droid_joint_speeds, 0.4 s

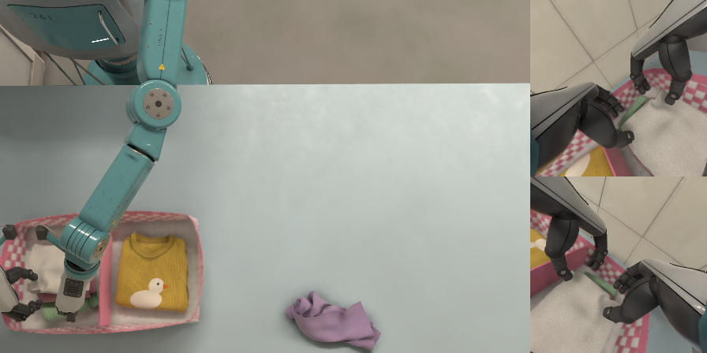R joints 84 8 -66 42 62 -53 25, 720 -64 870, -7 24 -97, 99 17 -3, 40, tips 15 19 125, 21 74 125, 4 74 125. L joints 85 0 -65 33 61 -52 25, 721 22 871, -7 -24 -97, -98 17 3, 41, tips 15 -19 124, 21 -75 125, 4 -75 125. Torso joints 243. Base. Camera 752 433 2042, -23 0 -97, 0 100 0

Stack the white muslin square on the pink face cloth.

[0.07, 0.25, -0.12, 0.55, -0.13, -0.11, 0.35, 0.58, 0.000, 0.000, 0.000, 0.000, 0.000, 0.000, 0.000, 0.000, 0.000, 0.01, 0.29, -0.06, 0.67, -0.21, -0.17, 0.41, 0.57, 0.000, 0.000, 0.000, 0.000, 0.000, 0.000, 0.000, 0.000, 0.000, 0.002, 0.000, 0.000, 0.000]
